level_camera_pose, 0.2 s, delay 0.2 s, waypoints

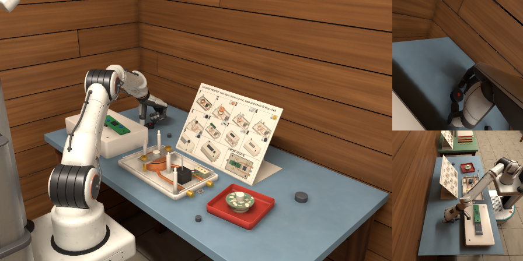R -207 781 1788, -1 100 0, 51 1 86, 30, tips 23 31 156, 23 102 157, 9 62 105, -14 57 94, -30 55 85. Base. Camera 787, 1 41 91, 100 -2 0
R448695697499600500551501586030t500500500i500500500m500500500r500500500l500500500 B500500500

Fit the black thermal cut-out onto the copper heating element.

R448698697499600500553501585029t501501500r500500499
